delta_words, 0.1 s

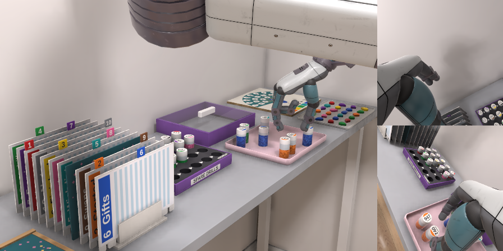R 270 440 1277, 0 100 1, -100 0 5, 24, tips 22 27 153, 22 89 155, 9 54 93. L -92 1 1069, 0 100 0, 82 0 -57, 119, tips 22 14 152, 30 -130 154, 6 -130 154. Camera 1325, 0 33 94, 100 0 0

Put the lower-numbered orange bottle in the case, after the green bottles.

R down 8 close 1t500500500i500498500m500500500 L right 1 up 1 tipaway 0
